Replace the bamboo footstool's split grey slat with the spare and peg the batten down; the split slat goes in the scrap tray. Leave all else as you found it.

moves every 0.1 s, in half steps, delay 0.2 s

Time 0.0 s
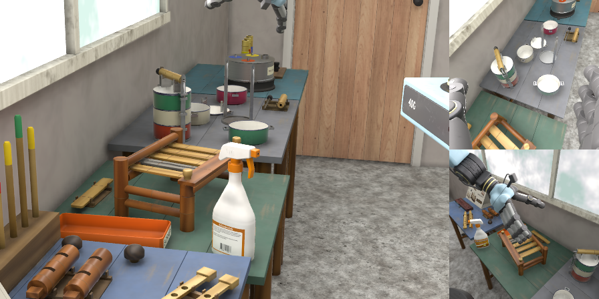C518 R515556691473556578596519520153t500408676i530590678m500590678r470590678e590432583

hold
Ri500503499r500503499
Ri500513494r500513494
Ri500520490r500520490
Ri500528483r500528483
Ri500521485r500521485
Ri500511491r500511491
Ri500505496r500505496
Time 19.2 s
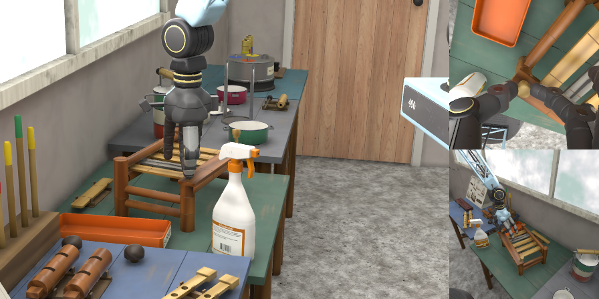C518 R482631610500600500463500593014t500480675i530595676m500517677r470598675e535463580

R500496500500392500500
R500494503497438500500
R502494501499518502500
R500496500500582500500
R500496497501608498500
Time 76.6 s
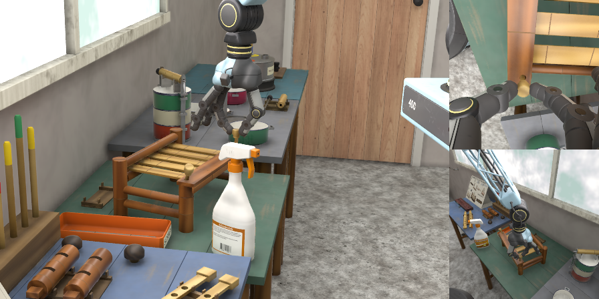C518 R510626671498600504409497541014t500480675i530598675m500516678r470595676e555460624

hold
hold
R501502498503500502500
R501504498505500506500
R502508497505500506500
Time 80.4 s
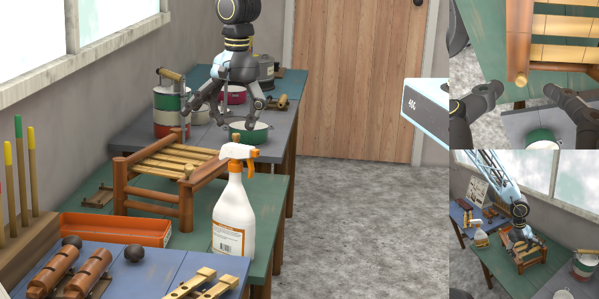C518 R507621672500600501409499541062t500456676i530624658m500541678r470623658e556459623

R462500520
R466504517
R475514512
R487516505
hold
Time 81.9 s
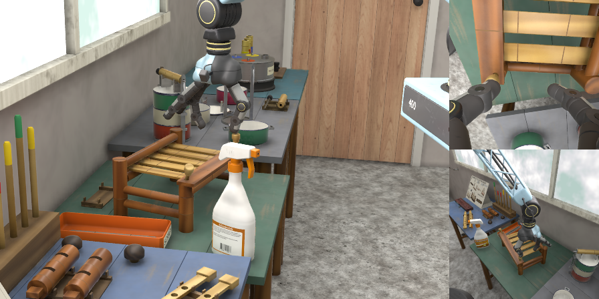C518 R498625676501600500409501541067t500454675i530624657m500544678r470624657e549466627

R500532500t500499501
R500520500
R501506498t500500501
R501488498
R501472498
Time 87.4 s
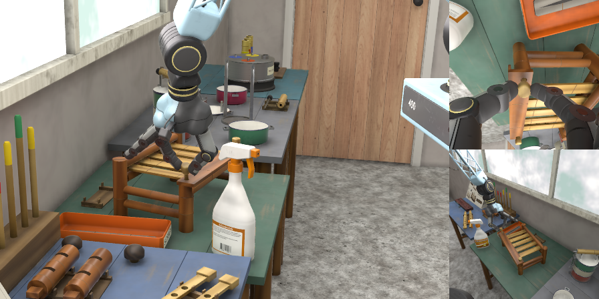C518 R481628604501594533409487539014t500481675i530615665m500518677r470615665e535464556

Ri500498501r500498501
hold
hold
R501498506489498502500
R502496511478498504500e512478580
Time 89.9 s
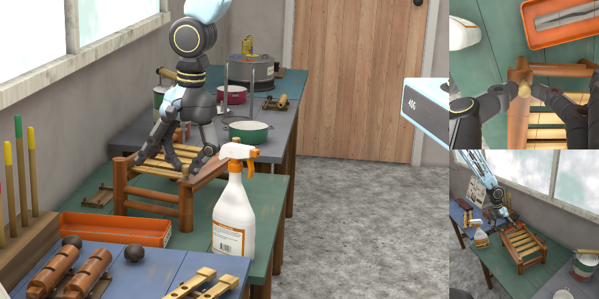C518 R481630608495600502409495541014t500481675i530601674m500518677r470601674e539460589

R499520502
R500500500
hold
hold
hold
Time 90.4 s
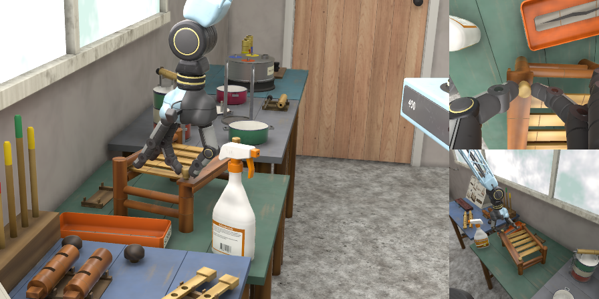C518 R481631609495600502409495541014t500481675i530601674m500518677r470601674e539461590

hold
hold
R500500500
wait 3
Rt500516493i500506497m500474488r500506497
R500496500t500506498i500502499m500489497r500502499
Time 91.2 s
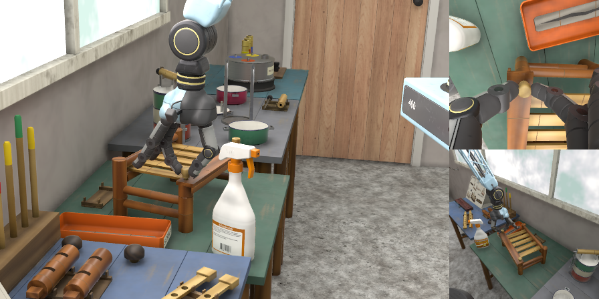C518 R481631608495600503409495541014t500481675i530601674m500518677r470601674e538461590

R502494501t500499500i500499500m500500501r500499500
Rm500501500
Ri500498501r500498501
R500498500t500499500m500500499
Rt500497500i500505498m500502499r500505498
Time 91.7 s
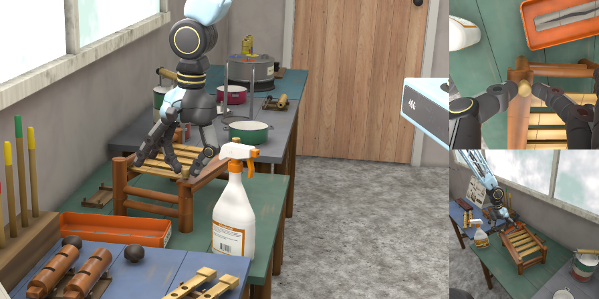C518 R481630609495600503409494541019t500479675i530602674m500521678r470602674e539461590

Rt500496500m500503499
hold
Ri500508494m500502500r500508494
Rt500498500i500512492r500508495
Ri500509493m500501501r500514490
Ri500514489r500510492
Rr500507494
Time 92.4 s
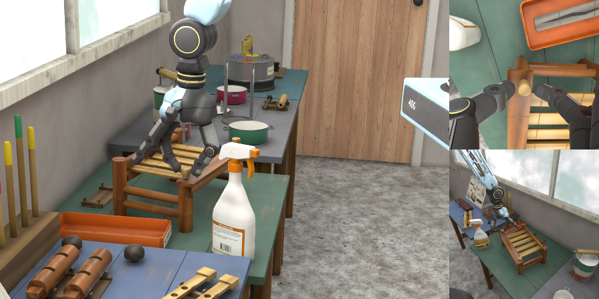C518 R481630609495600503409494541026t500475675i530611669m500524677r470610669e539461590

Rr500508493
Ri500508493
R500494500t500496501i500505496m500503500
R500482500500500497500t500492501i500505496m500507500r500502498
R500472500498500496500t500489501m500510500
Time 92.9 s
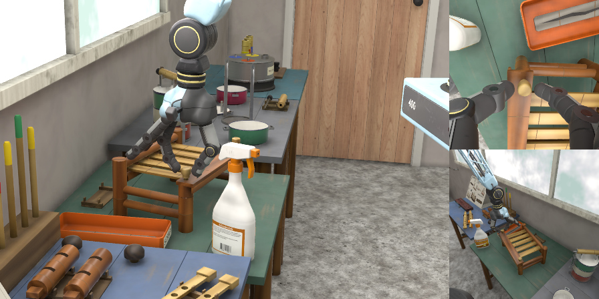C518 R481630609495600503409495541027t500474675i530621660m500525678r470623658e539460589

R497466500496500495500t500488500m500511500
R495468504496500495500t500488500m500511500
R485472507496500495500t500489500m500510500
R475480512498500496500
R466490517
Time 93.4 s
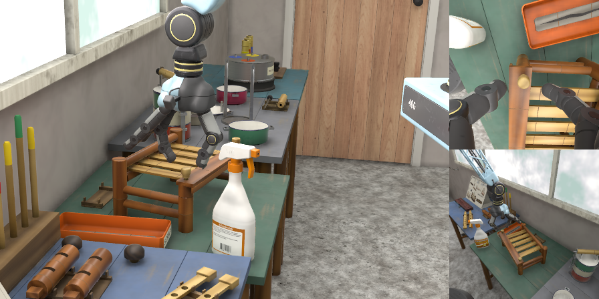C518 R481623609498600501409498541056t500460676i530623658m500539678r470624657e543458590

R463498518
R463502518
R464506516
R474512513
R485516507
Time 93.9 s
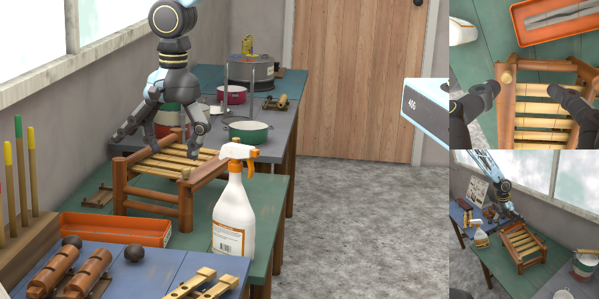C518 R472621613500600500409500541066t500454676i530623658m500543678r470624657e539461592

hold
hold
hold
hold
R500506500
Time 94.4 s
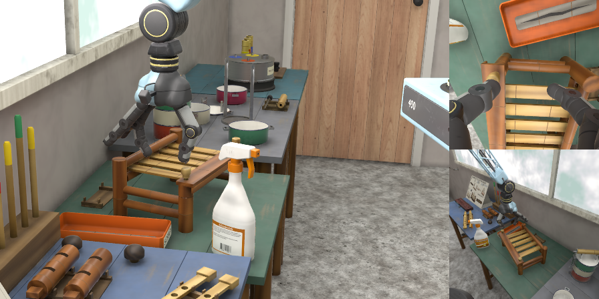C518 R469624614500600500409500541066t500454676i530623658m500543678r470624657e537463593

R500512500
R500518500
R500518500
R500518500
R500516500
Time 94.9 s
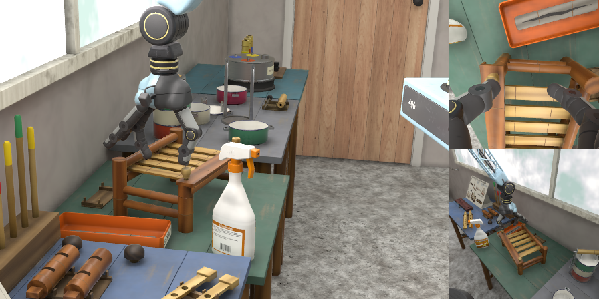C518 R469626614500600500409500541066t500454676i530623658m500543678r470624657e535465593

R500518500
R500514500
R500504500
R501494498
R500480500
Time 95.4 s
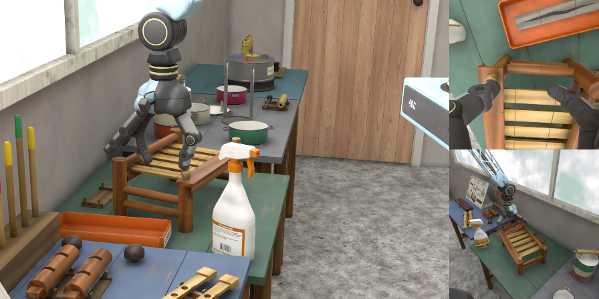C518 R469628614501600499409501541066t500454676i530623659m500543678r470624657e534466594

R500466500
R500472500
hold
hold
hold
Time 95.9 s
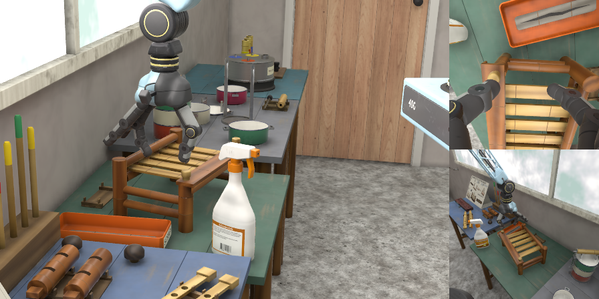C518 R470623614500600500409500541067t500454676i530623659m500543678r470624657e537463592

hold
R500476500
R503452500500500503500
R508434499504500512500
R514436498507500522500
R515438496510500531500
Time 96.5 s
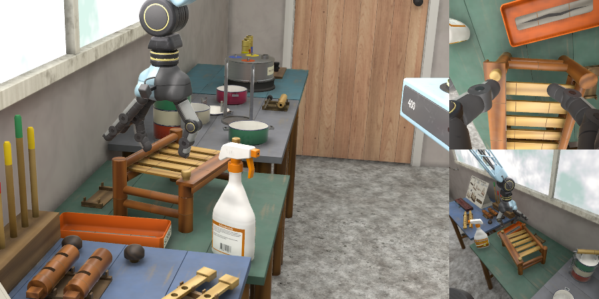C518 R470617614498600500409498541067t500454676i530623659m500543678r470624657e543458591

R518438495509500536500
R519440494511500537500
R521440495509500536500
R519444494510500534500
R517450497508500530500
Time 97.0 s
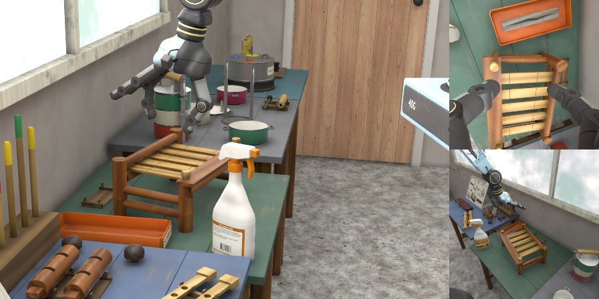C518 R473602613471595508413470540067t500454676i530623659m500543678r470624657e563443587

R510470497505500518500
hold
hold
R499502502500500500500
hold
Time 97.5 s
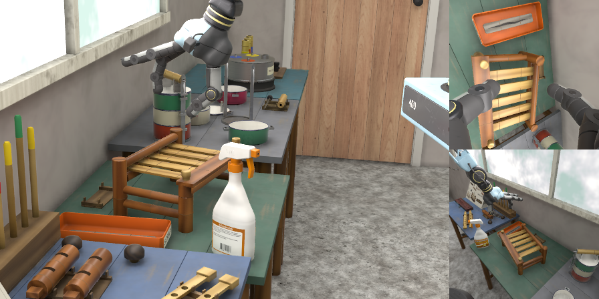C518 R476593612455588512420454538067t500454676i530623659m500543678r470624657e572438586

hold
hold
hold
hold
hold
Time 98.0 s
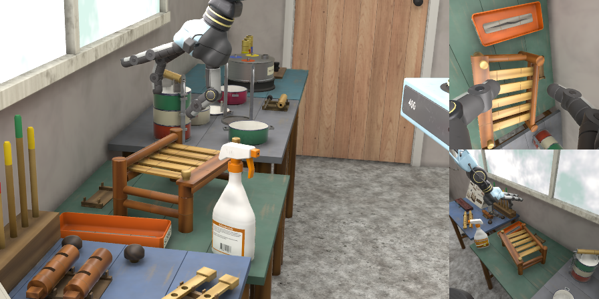C518 R476594613455588512420454538067t500454676i530623659m500543678r470624657e572439586

hold
hold
hold
hold
hold
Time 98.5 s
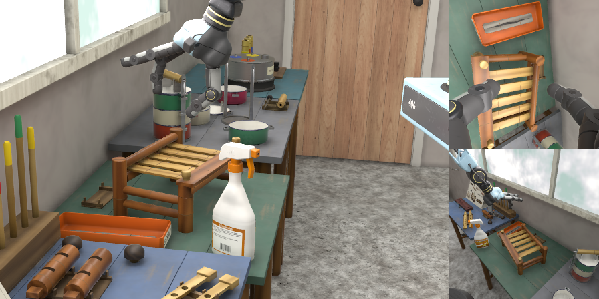C518 R476594613455588512420454538067t500454676i530623659m500543678r470624657e572439586

done
